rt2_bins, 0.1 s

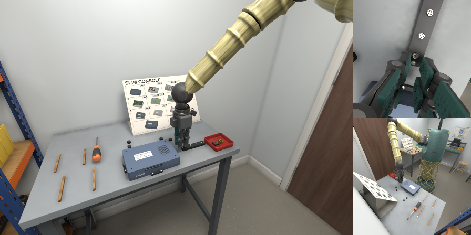R 696 -380 46, -1 -1 -100, -90 43 0, 16. Base. Camera 329 110 472, 57 -70 -44, -77 -63 1

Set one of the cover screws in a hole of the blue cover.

0 128 127 123 128 128 128 219 128 128 128
